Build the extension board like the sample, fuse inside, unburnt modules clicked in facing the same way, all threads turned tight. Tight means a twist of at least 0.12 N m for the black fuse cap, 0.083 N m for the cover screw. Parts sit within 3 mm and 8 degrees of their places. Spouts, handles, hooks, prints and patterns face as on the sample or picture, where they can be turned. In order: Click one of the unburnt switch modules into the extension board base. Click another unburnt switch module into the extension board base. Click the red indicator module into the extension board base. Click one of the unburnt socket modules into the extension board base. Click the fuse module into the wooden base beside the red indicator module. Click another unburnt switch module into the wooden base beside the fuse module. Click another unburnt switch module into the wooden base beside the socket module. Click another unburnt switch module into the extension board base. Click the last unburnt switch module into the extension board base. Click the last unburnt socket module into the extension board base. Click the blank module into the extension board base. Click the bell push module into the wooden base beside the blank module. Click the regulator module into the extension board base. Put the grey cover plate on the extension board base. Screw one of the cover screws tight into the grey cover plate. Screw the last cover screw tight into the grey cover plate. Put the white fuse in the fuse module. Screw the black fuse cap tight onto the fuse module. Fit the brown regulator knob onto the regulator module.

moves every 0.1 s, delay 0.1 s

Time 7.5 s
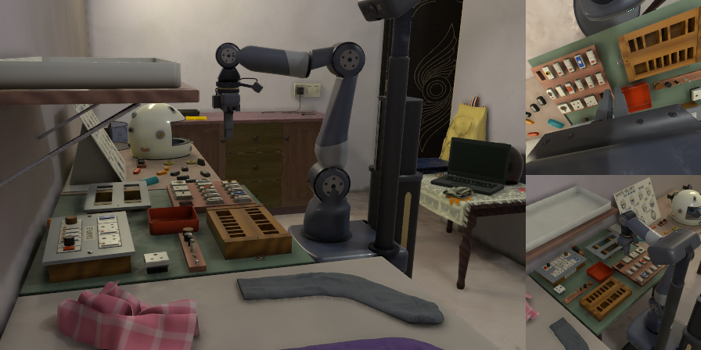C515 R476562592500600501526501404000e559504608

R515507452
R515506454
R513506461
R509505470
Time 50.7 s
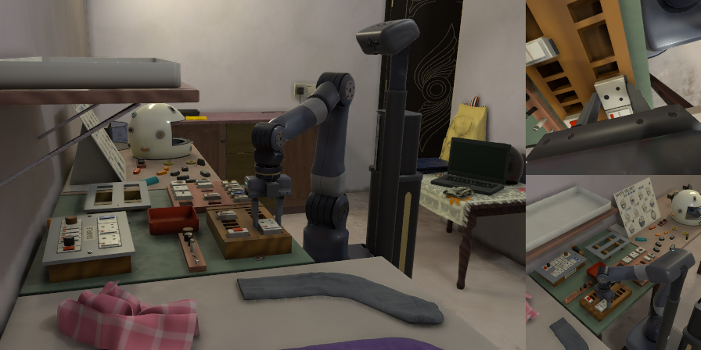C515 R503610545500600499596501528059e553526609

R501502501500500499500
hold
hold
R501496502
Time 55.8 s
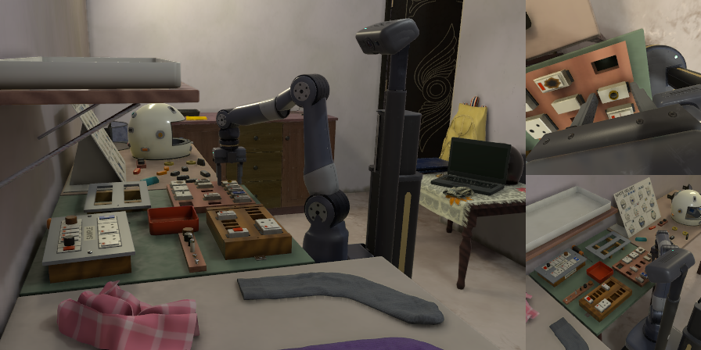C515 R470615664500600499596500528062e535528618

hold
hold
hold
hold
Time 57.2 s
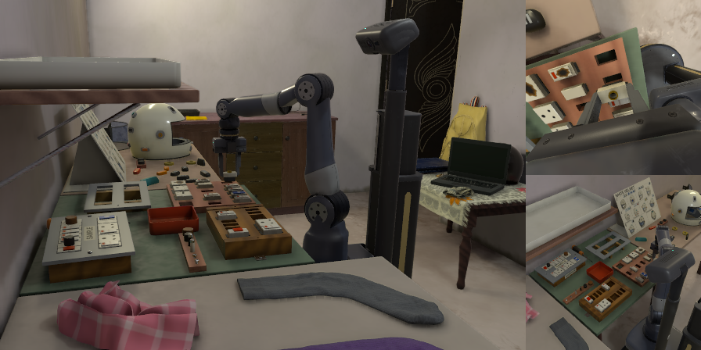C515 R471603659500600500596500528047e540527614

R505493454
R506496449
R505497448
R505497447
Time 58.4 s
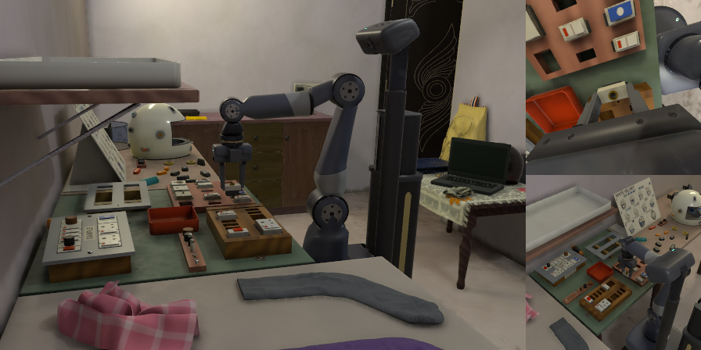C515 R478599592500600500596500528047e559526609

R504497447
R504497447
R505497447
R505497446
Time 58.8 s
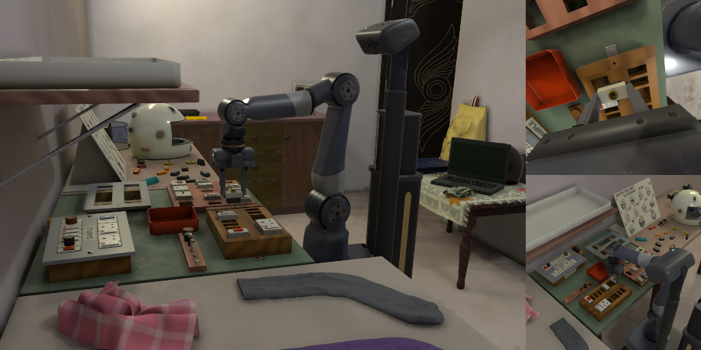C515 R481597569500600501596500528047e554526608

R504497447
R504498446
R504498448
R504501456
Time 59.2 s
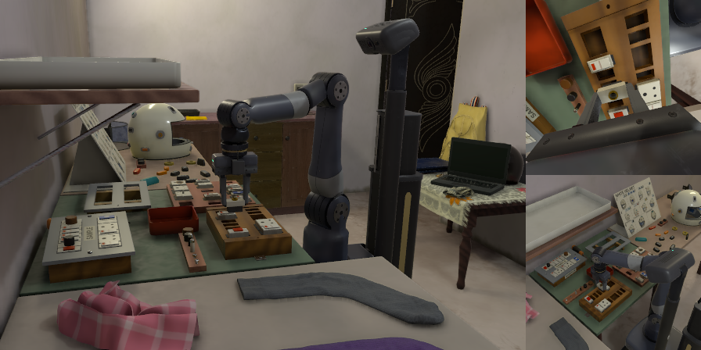C515 R483596546500600501596500528047e545526602

R503504466
R501506479
R500506491
R500504498
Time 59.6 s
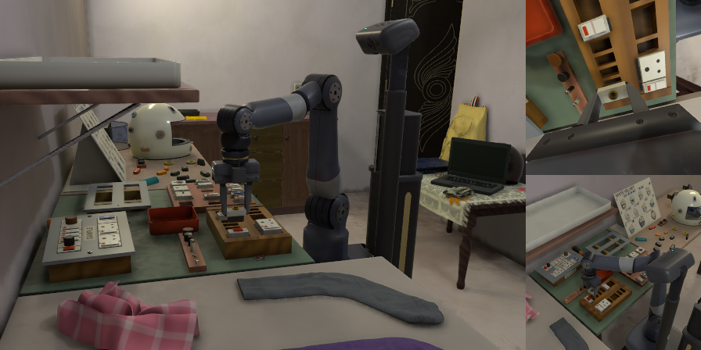C515 R484598536500600500596500528047e541527596

hold
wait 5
R500499502
hold
hold
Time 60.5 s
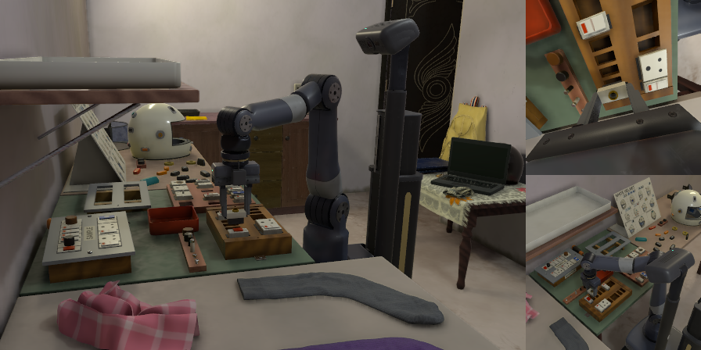C515 R484599536500600500596500528047e541527597

hold
R500504501
R500508501
R500511501
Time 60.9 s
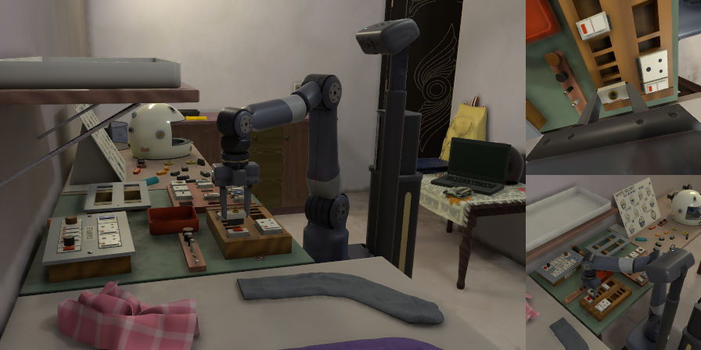C515 R484601536500600500596500528047e541527596

R500511501
R500509501
R500507501
R500506501
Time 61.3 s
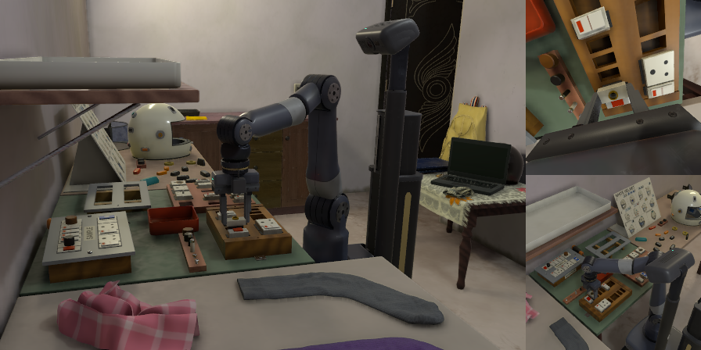C515 R484605536500600500596500528047e540527596

R500505501
hold
R500501502
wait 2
R500505502
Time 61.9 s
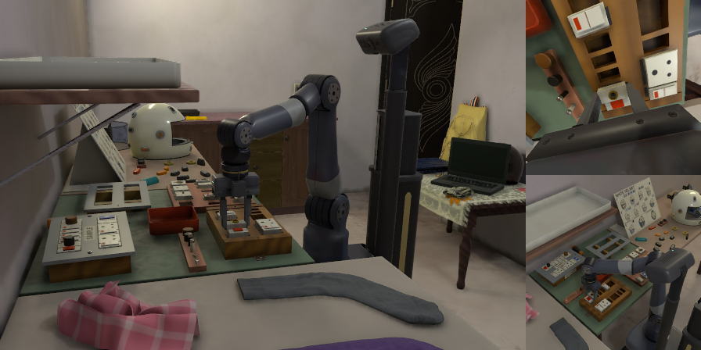C515 R484606536500600499596500528047e540527596

R500509502
R500513502
R500518502
R500520502
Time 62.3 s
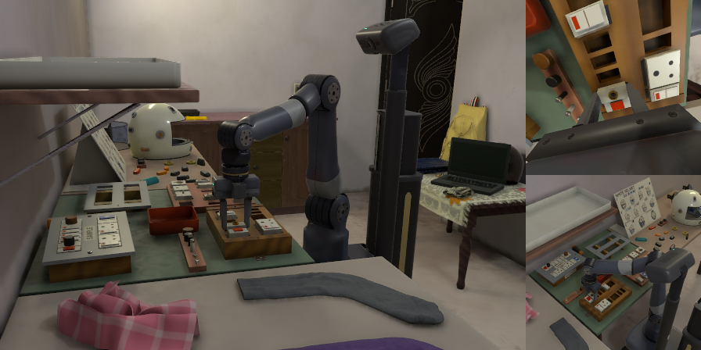C515 R484608536500600499596500528047e540527595

R500522502
R500521502
hold
R500515502
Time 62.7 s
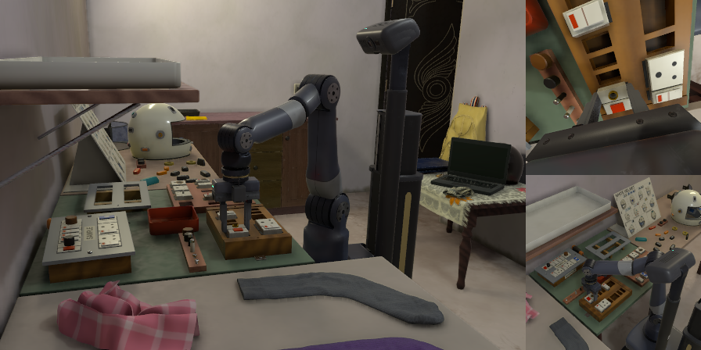C515 R484609536500600499596501528047e539527595

R500512502
R500508502
R500505502501500499515
R500504502
hold
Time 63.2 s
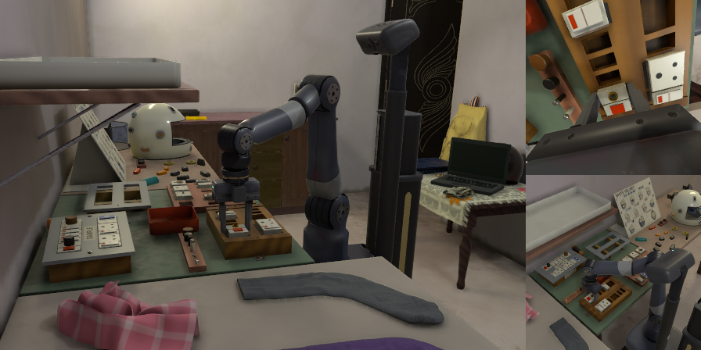C515 R483610536501600499596500528062e539527595

hold
hold
hold
R501493501
R501487502
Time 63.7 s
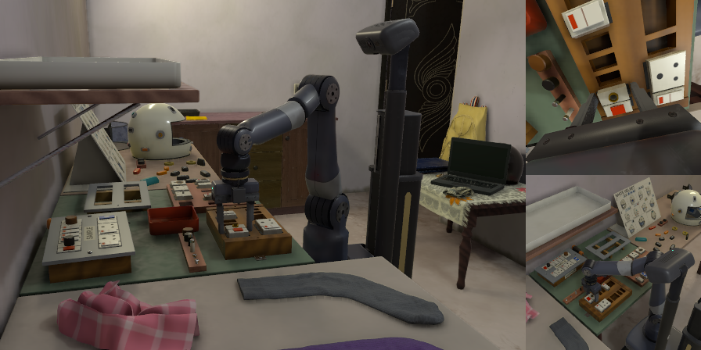C515 R484609536501600500596500528062e539527595

R500481505
R499480511
R500486525
R501494539
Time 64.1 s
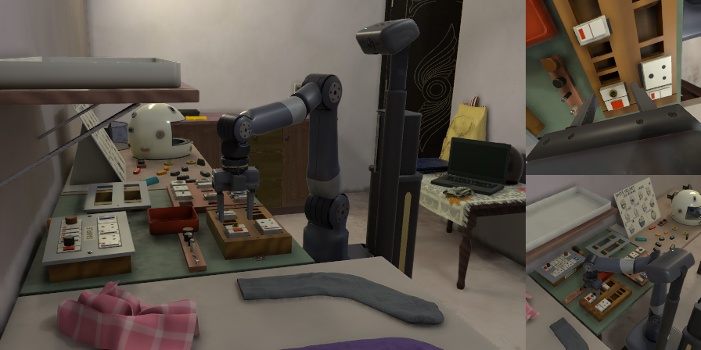C515 R484602542501600499596500528062e543526599

R501501550
R500504555
R500505556
R501506557
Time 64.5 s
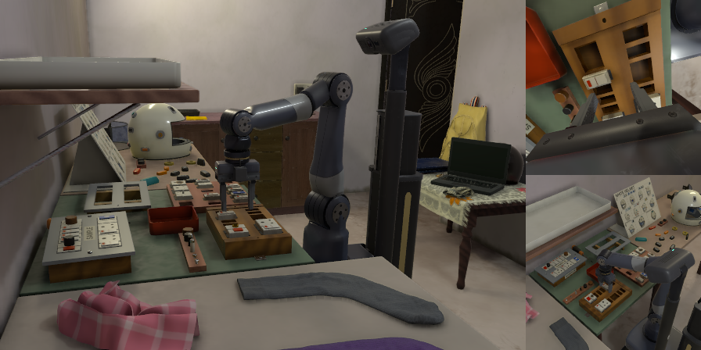C515 R484604567501600499596500528062e553526608

R501506556
R500505557
R500505557
R501506557
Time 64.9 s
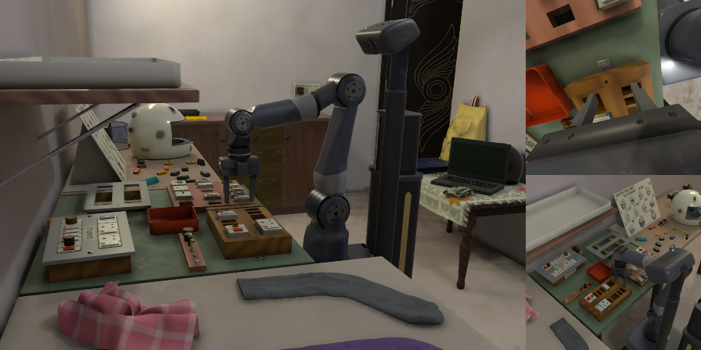C515 R484606588500600499596500528062e562526610

R500506556
R500506555
R500505548
R500505538
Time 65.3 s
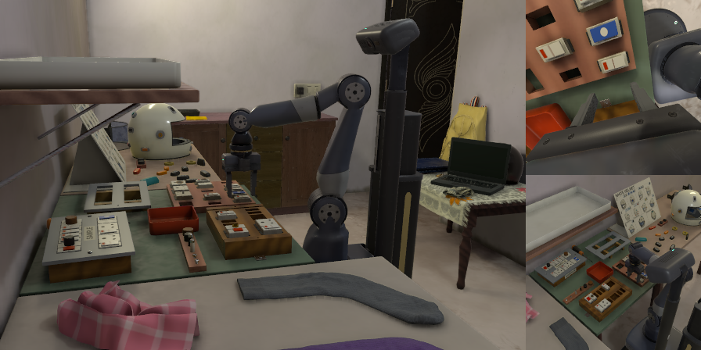C515 R484608611500600499596500528062e565527606

R500506526
R500505514
R499503505
hold
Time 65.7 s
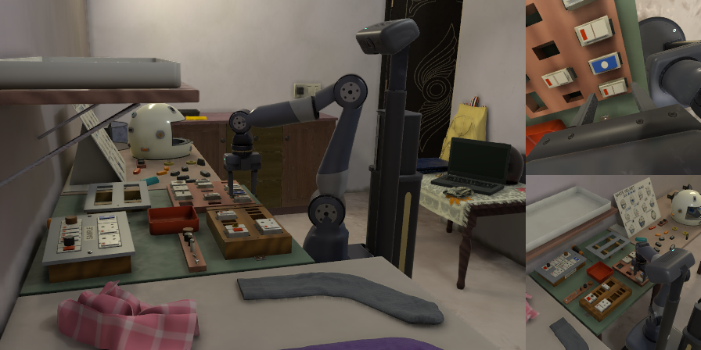C515 R484610618500600499596500528062e563526605

hold
hold
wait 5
R500505500
R501510500
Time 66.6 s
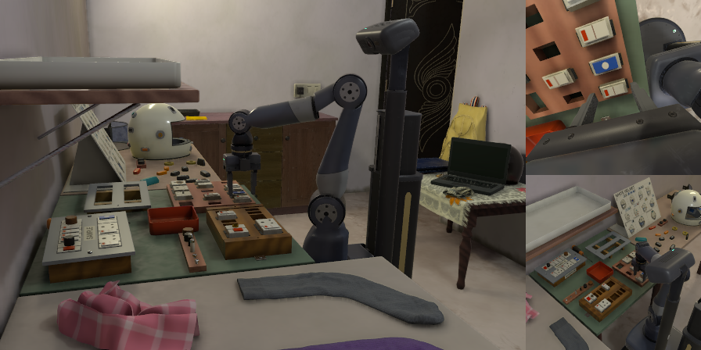C515 R484610618500600500596500528062e563526605

R501511500
R500508501
R500504501
R500501500
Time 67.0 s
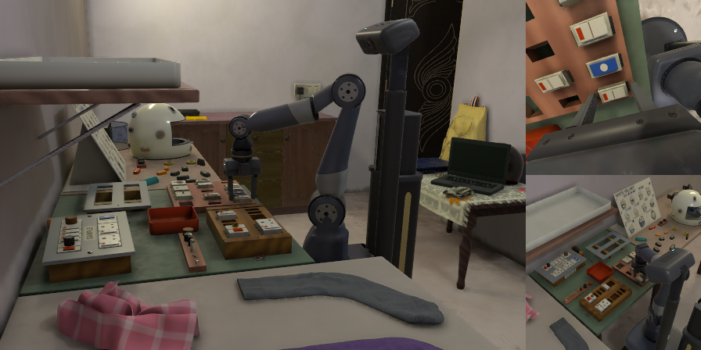C515 R484615618500600500596500528062e561526605

hold
R500500500500500500476
hold
hold
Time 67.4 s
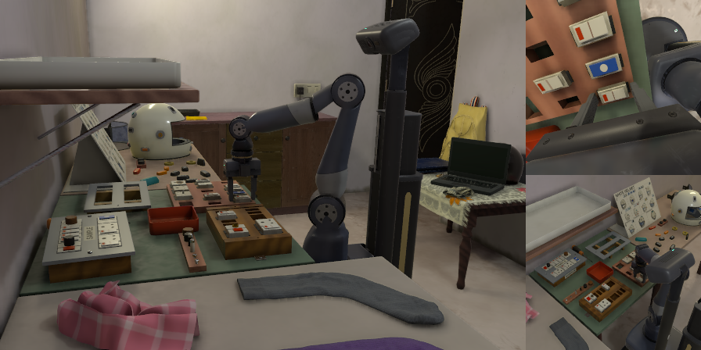C515 R484615618500600500596500528052e561526605

hold
hold
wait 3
R500495501
R500489501
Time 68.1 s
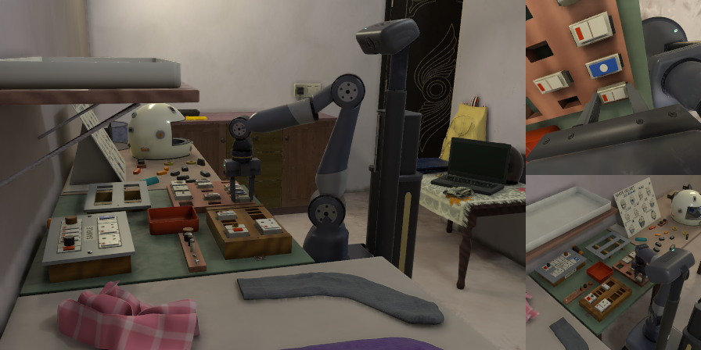C515 R484615618500600500596500528047e562526605

R500483500
R499479499
R499478493
R499481484
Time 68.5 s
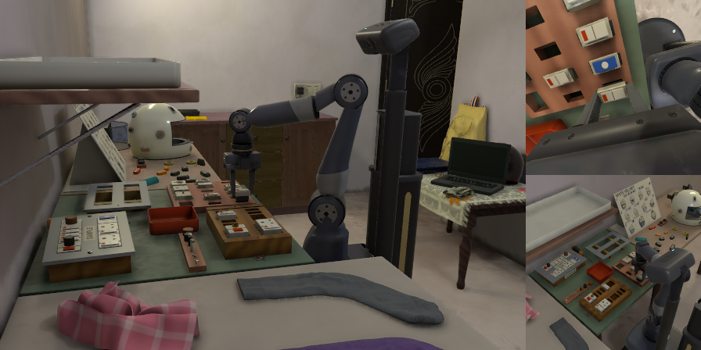C515 R484607618500600500596500528047e564527605

R499486470
R498490458
R498493452
R498494449499500500500
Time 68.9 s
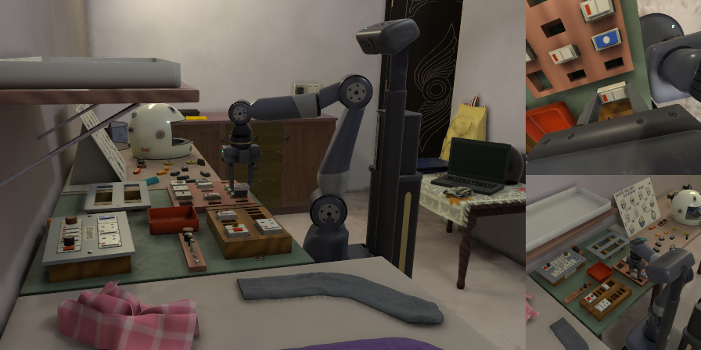C515 R483601603500600500596500528047e566527608

R498494449
R498495448
R498495449
R498495448
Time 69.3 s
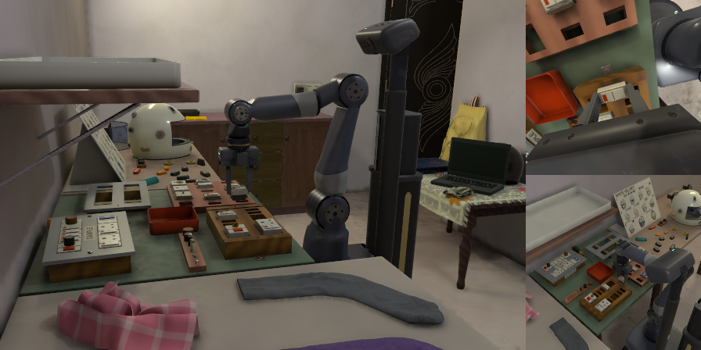C515 R483599581500600500596500528047e559526610

R498495448
R497495448
R497495450
R498496452
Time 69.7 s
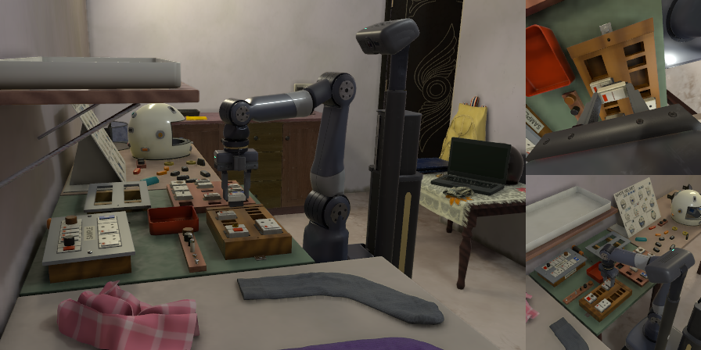C515 R482596558500600500596500528047e549526605

R499501461
R499506472
R499508485
R499508495
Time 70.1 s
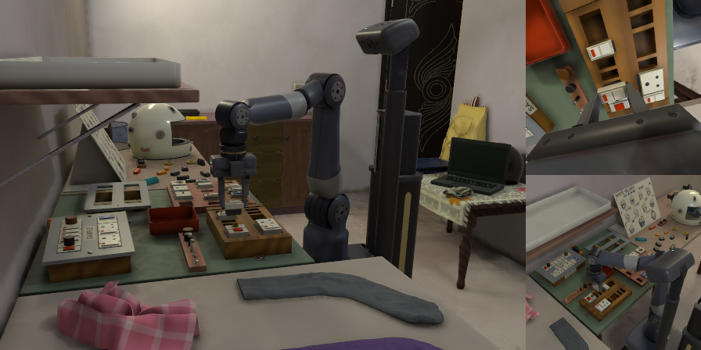C515 R482597543501600500596500528047e543526599

hold
R500501501
hold
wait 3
R500504501
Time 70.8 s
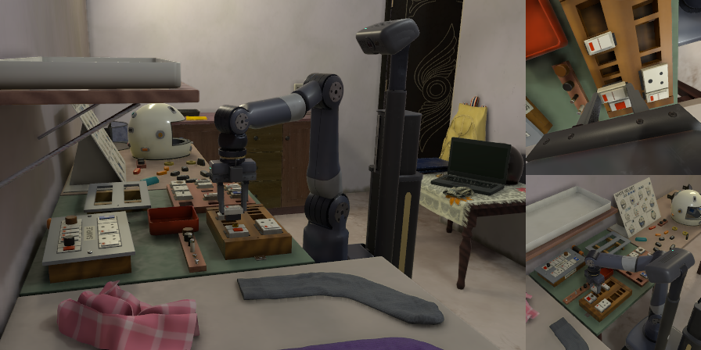C515 R482599542500600499596500528047e543526599

R501508501
R501511501500500501500
R501511500
R500509500
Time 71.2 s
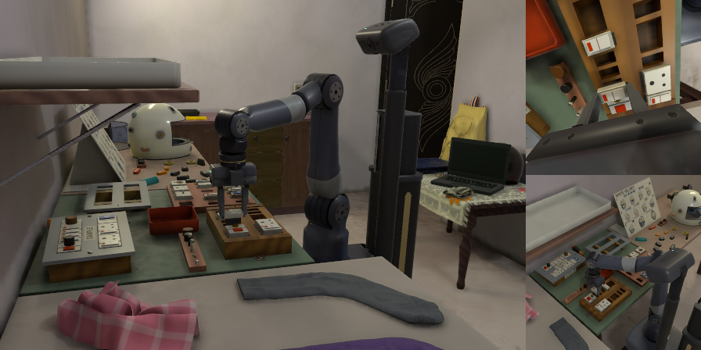C515 R482603543500600499596500528047e542526599

R500507501
R500506501
R500505501
hold
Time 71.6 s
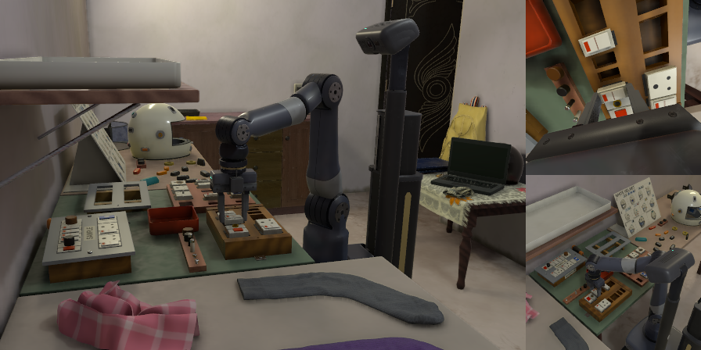C515 R482606542500600499596501528047e542526599

hold
R500506501
R500510501
R500515501
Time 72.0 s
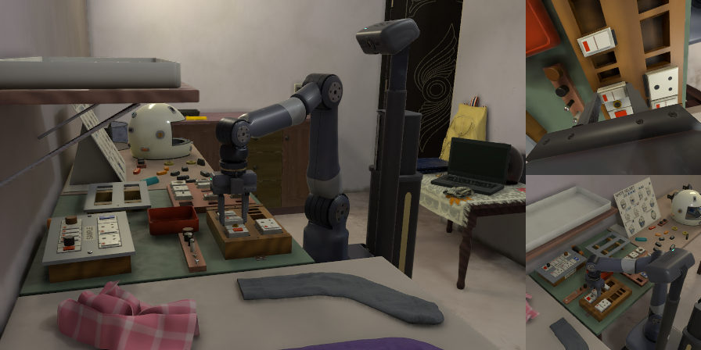C515 R482607542499600499596501528047e542526598

R500518501
R500520501
R500522501
R500521501
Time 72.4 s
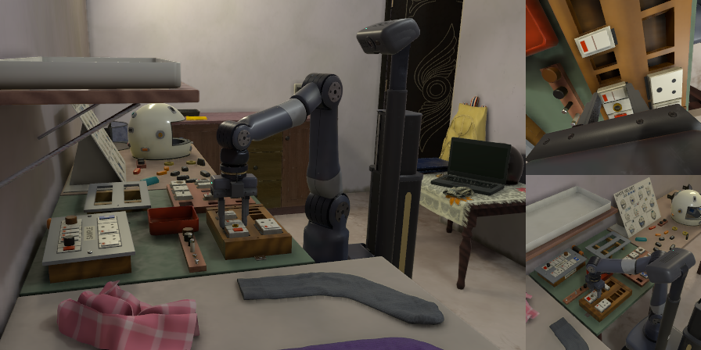C515 R482609542499600499596502528047e541526598

hold
R501515501
R501511501
R501507501
R501504501501500499515
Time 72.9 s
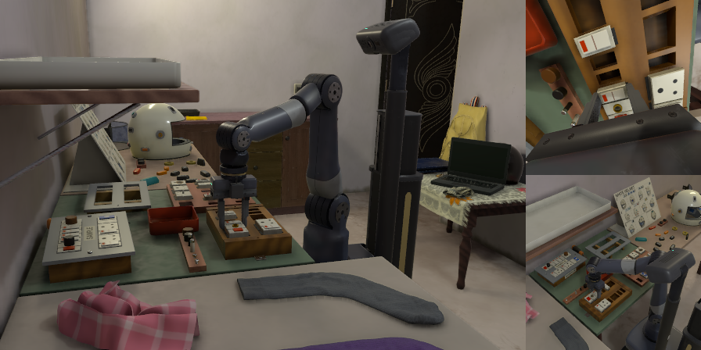C515 R482609542499600499596501528047e541527598

hold
R501502501
hold
hold
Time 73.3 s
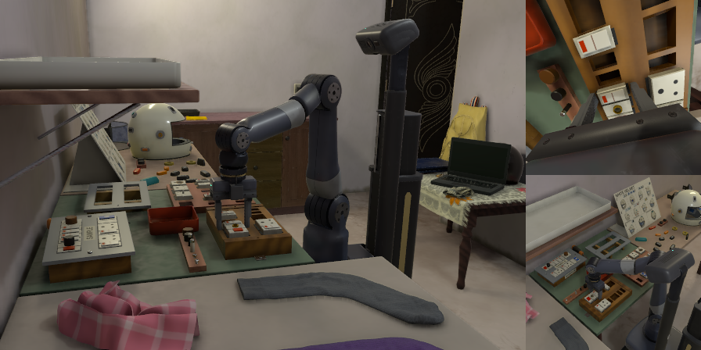C515 R482610542500600500596500528062e541527598

hold
R500493501
R499487502
R498483506
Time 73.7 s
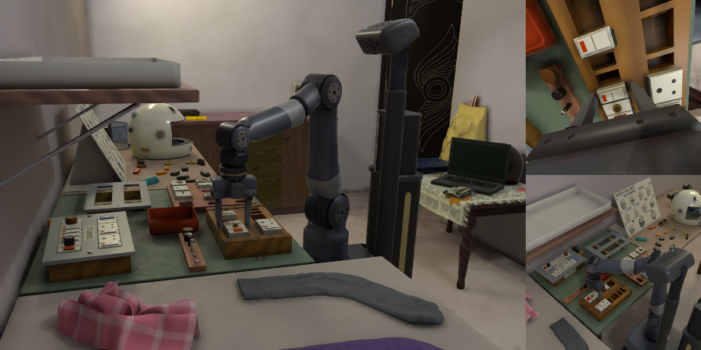C515 R482608543500600500596500528062e542526598

R496483514
R493488528
R489496541
R487501550
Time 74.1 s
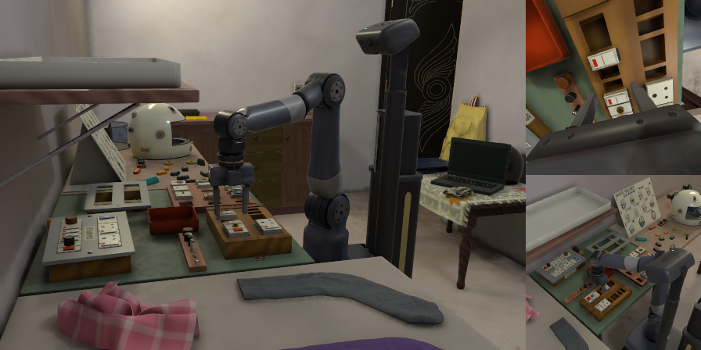C515 R479603554500600499596500528062e545526603

R486504553
R485505555
R485505554
R486505554
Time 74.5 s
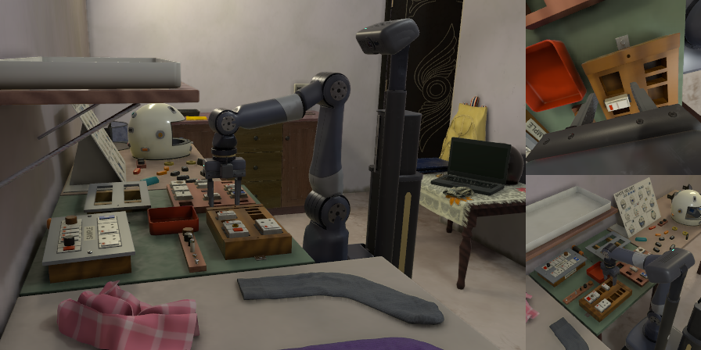C515 R472605577500600499596500528062e549526606

R486505554
R485505554501501500500
R485505555
R485505554
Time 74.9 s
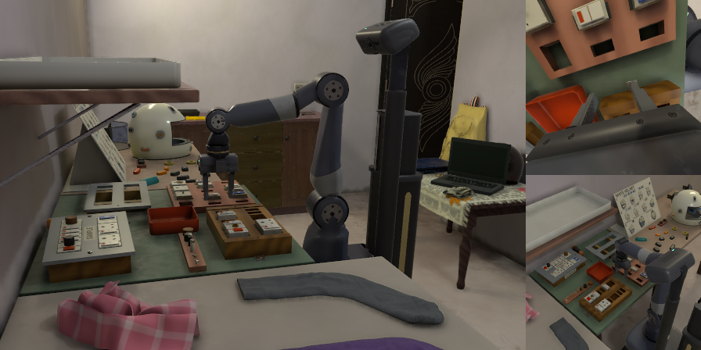C515 R466607600500600499596500527062e547526607

R485505553
R487505547
R490505538500500500500
R493506525
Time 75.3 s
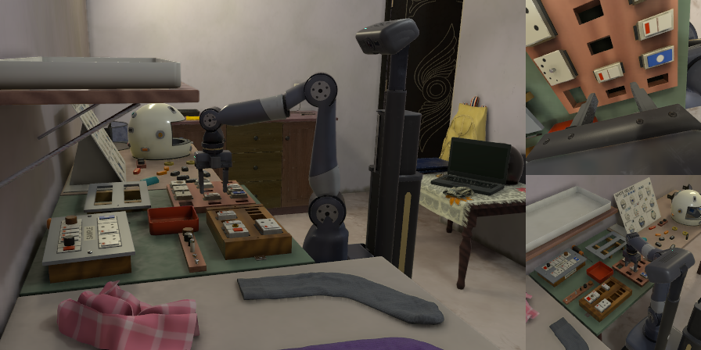C515 R460609620500600499596500527062e540526608

R496506514
R498503506
hold
hold
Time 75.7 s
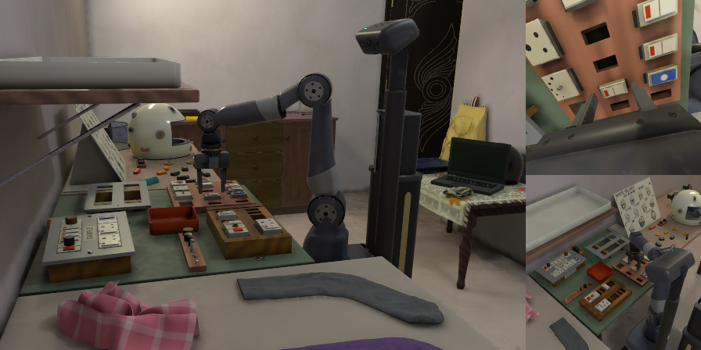C515 R459610624500600499596500527062e538526609

hold
hold
R501505500
R501510500501499500500
R501510500
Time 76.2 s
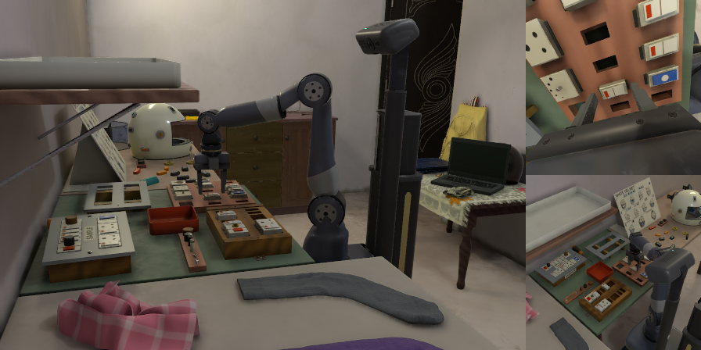C515 R459612623500600500596500527062e538527609

R500508500
hold
hold
R500500500500500500476
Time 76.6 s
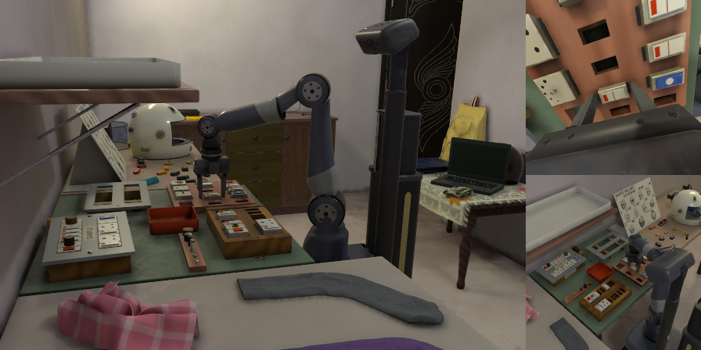C515 R459615623500600500596500528062e537527609

hold
hold
hold
hold
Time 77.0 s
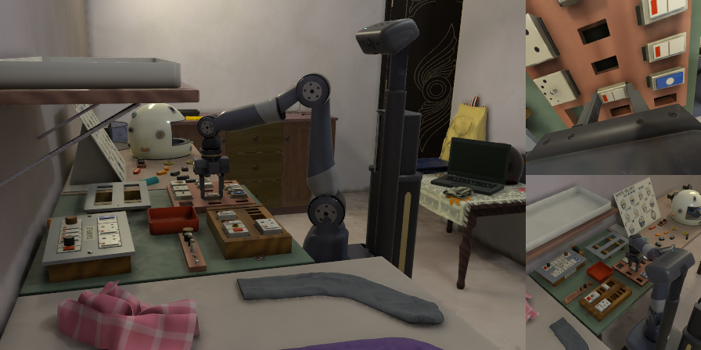C515 R459615623500600500596500528047e537527609

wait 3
R501495500
R501489500
R500482501
R500479500
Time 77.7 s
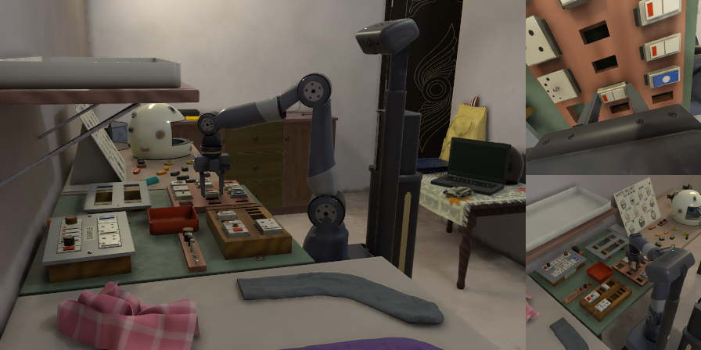C515 R459610623500600500596500528047e538526609

R504479493
R509481485
R516487474
R522492464
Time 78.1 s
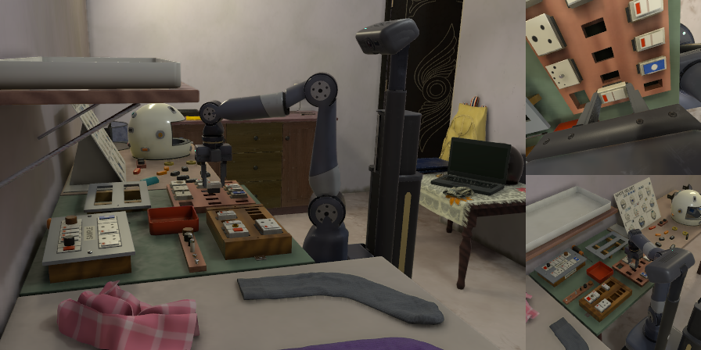C515 R463603617500600500596500528047e545526607

R526495458
R527497456
R527498456
R527497455
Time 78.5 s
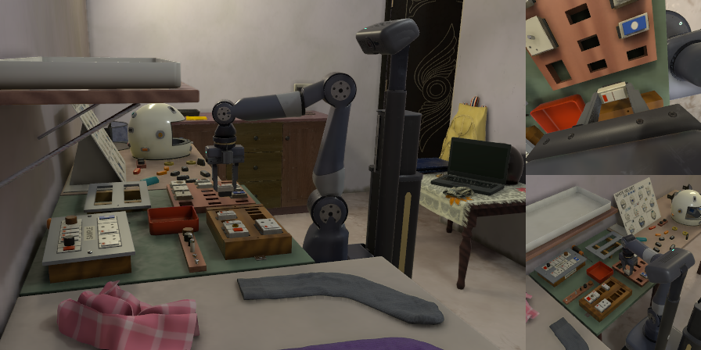C515 R475601598500600501596500528047e557526607

R527497455
R527497455
R527497455
R527497455
